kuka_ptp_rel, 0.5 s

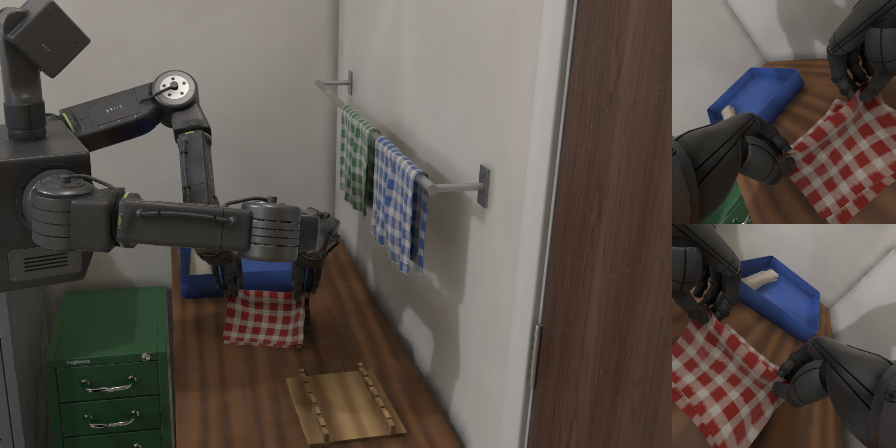R joints 86 28 -106 82 110 -41 -24, 542 -29 85, -13 1 -99, 37 93 -4, 2, tips 14 35 103, 17 49 105, 4 50 104, -11 46 102, -23 47 92. L joints 110 0 -131 114 76 -77 170, 430 33 86, 9 -10 -99, -58 -81 3, 3, tips 14 -35 102, 18 -49 104, 3 -51 104, -10 -47 102, -23 -49 91. Torso joints 702. Base. Camera -103 -1432 781, 44 84 -33, 89 -46 2

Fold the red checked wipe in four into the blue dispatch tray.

R: PTP_REL {A1 6.12, A2 -0.05, A3 -1.99, A4 3.08, A5 0.10, A6 -2.08, A7 7.92}
R: GRIP(0.0)
L: PTP_REL {A1 4.89, A2 5.76, A3 2.37, A4 4.42, A5 1.11, A6 1.62, A7 -5.40}
L: GRIP(0.0)
